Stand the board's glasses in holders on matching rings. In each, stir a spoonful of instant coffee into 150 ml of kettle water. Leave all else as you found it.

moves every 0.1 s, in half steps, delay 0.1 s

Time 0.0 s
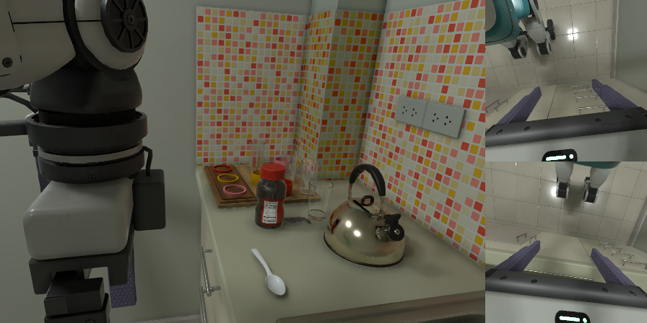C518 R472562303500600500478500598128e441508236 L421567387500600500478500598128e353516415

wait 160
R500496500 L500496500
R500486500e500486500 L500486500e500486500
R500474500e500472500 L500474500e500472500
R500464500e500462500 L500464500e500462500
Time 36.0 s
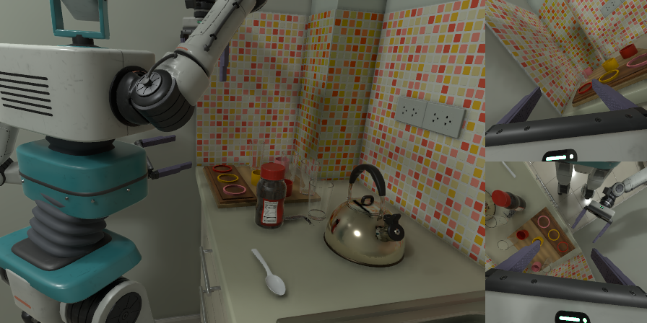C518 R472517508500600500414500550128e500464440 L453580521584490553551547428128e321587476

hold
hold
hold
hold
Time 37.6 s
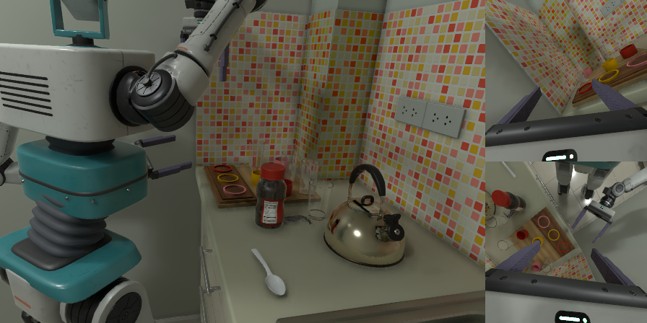C518 R472517508500600500414500550128e500464440 L453580521584490553551547428128e321587476

hold
hold
hold
hold
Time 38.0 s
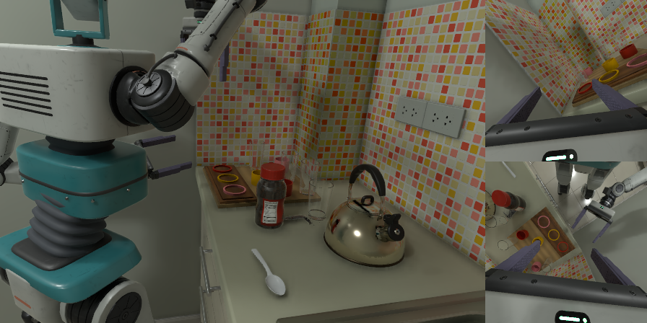C518 R472517508500600500414500550128e500464440 L453580521584490553551547428128e321587476

hold
hold
hold
hold
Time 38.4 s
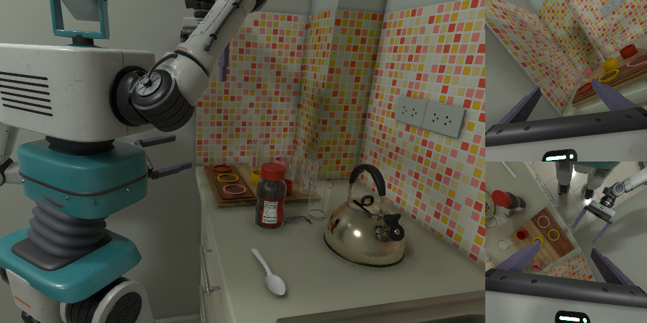C518 R472517508500600500414500550128e500464440 L453580521584490553551547428128e321587476

hold
hold
hold
hold
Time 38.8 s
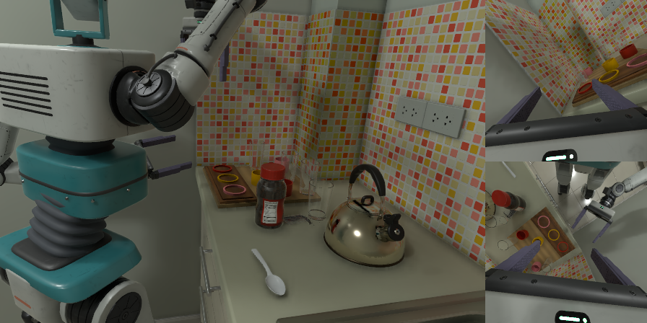C518 R472517508500600500414500550128e500464440 L453580521584490553551547428128e321587476

hold
hold
hold
hold
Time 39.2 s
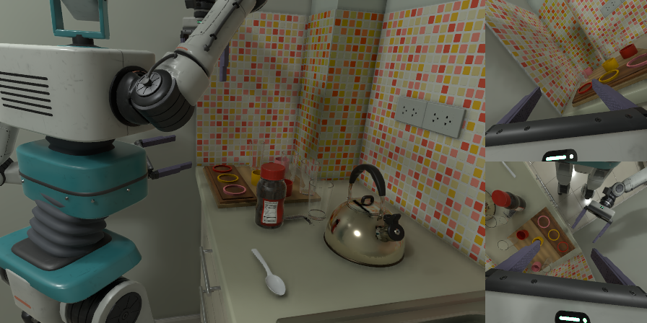C518 R472517508500600500414500550128e500464440 L453580521584490553551547428128e321587476

hold
hold
hold
R502502499500500500460
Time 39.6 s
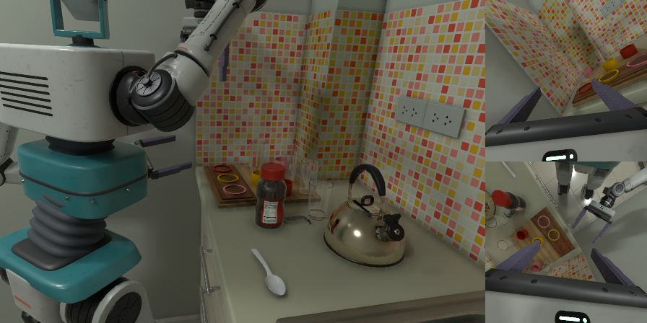C518 R472517508500600500414500550128e500464440 L453580521584490553551547428128e321587476

R507508497500500500460 L501502502496500500500
R516516496500502500460 L503502503489502498500
R531532493 L506504504477500496500
R545546488500502500460 L506508504468498495500
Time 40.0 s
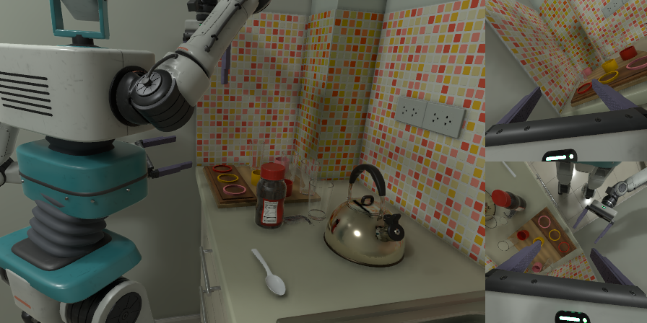C518 R474520508500600500414500551113e502464439 L453580522584492553551541425128e322587476

R556558483500504500500 L510510503460496496500
R564566483500504500500e547524472 L511510500456492495500
R568570481500504500500e545526471 L509510495459490494500
R567570479500504500500e543528473 L506506493468488495500
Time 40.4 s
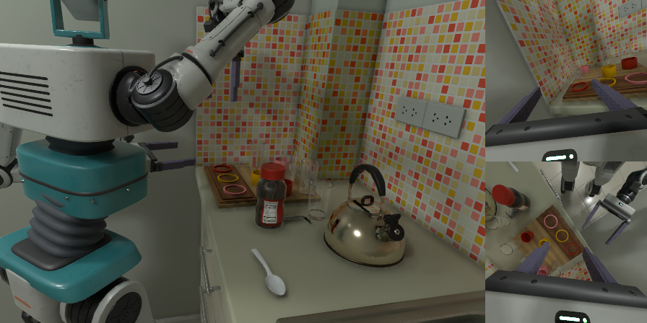C518 R487534504500600500415500553084e512469434 L455582522582506557556514418128e325588478

R568570481500504500500e541532474 L506504493478490498500
R568570481500504500500e538532475 L504502494487492499500
R566572482499506498500 L501502497
R566570482
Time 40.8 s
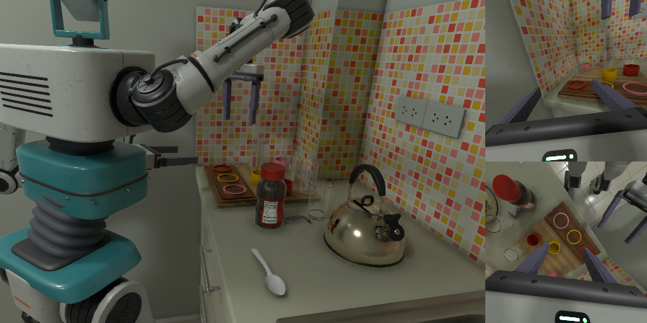C518 R502550500500600500417500556084e521476428 L456583520578513561562501421128e330591475

R568570481500504500500
R568570481500504500500
R568570481500504500500e533548479 L500500500
R566570482500506500500e531550480
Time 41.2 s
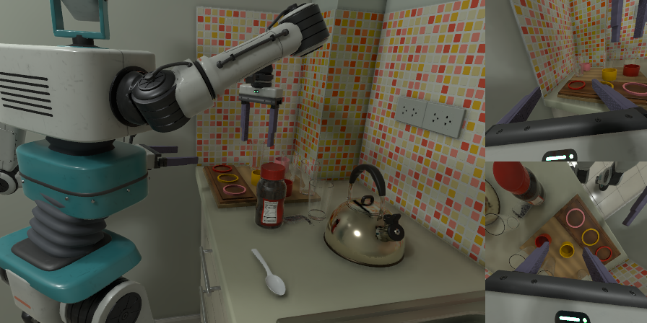C518 R517566496500600500419500559084e529485423 L456583520578513561562501421128e331591475

R566570482e525546480
R566568482501504497500e523552481 L500500500499500498500
R560560484499504498500e520550484
R548550486500504500500e512532491
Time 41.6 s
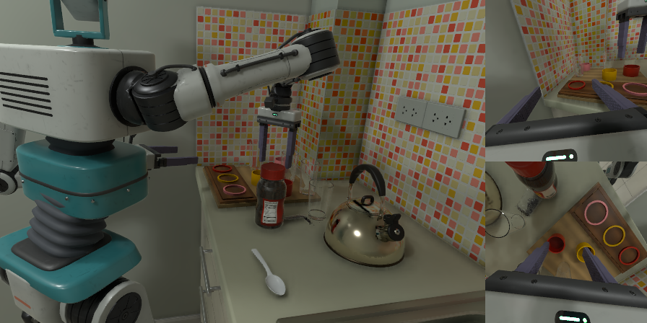C518 R532581492500600500421500562084e535496419 L456583520578513561562501421128e331591474

R533536492
R521522494
R509510497
hold
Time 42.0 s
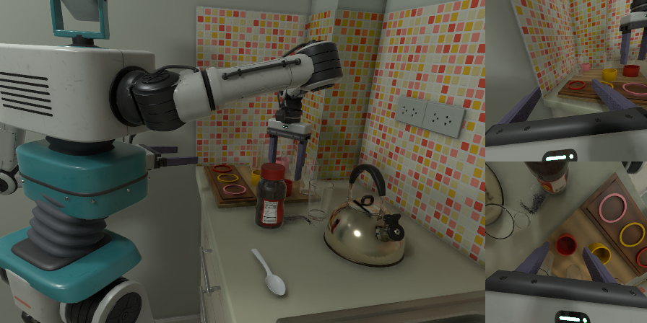C518 R538588490499600500422500563084e537502417 L456583520578513561562501421128e330591474

hold
hold
hold
hold
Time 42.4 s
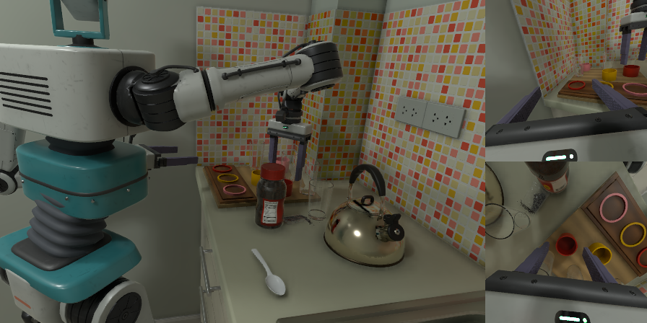C518 R539588490500600500422500563084e537502417 L456583520578513561562501421128e330591474

hold
hold
hold
hold
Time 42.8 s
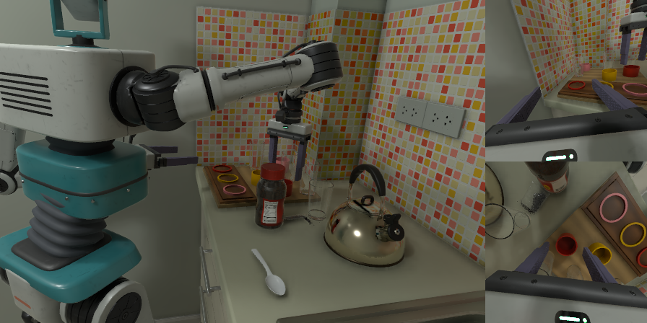C518 R539588490500600500422500563084e537502417 L456583520578513561562500421128e331591474

hold
hold
hold
R500506500
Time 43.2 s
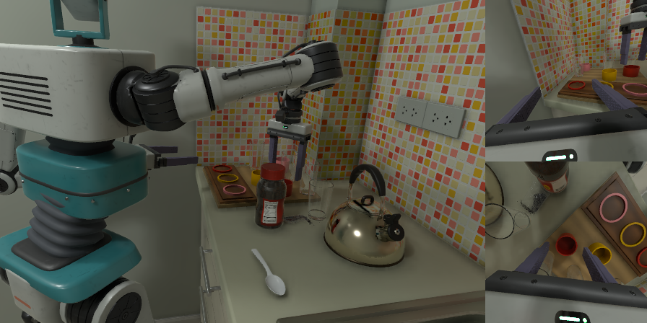C518 R539588490500600500422500563084e537502417 L456583520578513561562500421128e331591474

R500514500
R500524500
R500532500
R501536502
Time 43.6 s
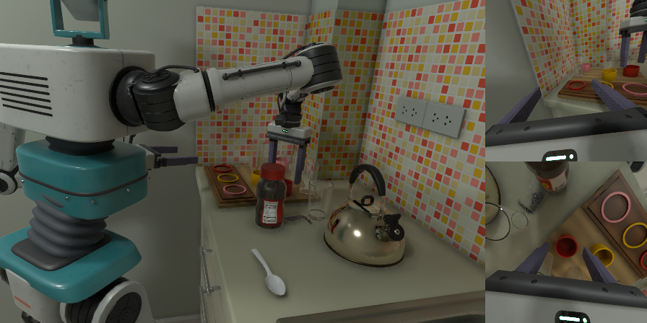C518 R538592490499600500422500563084e537503418 L456583520578513561562500421128e331591474

R501534502
R500526500e504522500
R500516500e504518499
Re502510499
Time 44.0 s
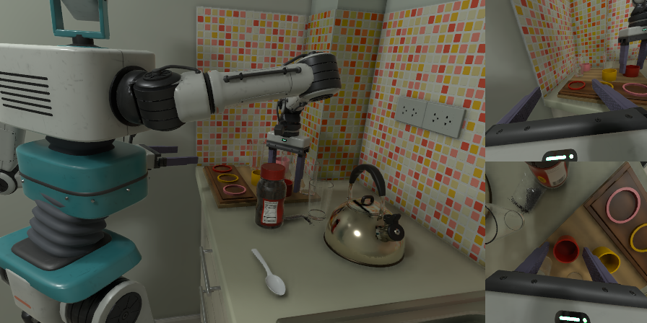C518 R538599490500600500422500563084e537507419 L456583520578513561562501421128e330591474

R500502500
hold
R500500500500500500470
hold
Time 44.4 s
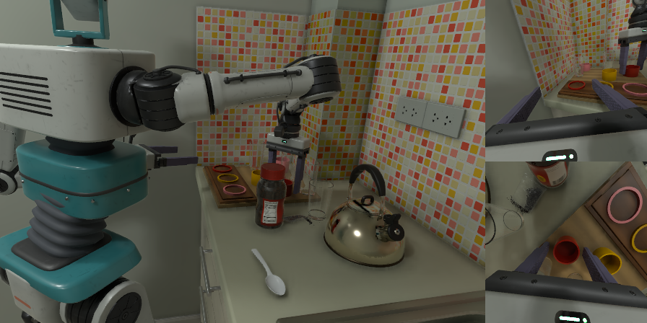C518 R539599490500600500422500563084e538508419 L456583520578513561562500421128e330591474

hold
hold
hold
hold
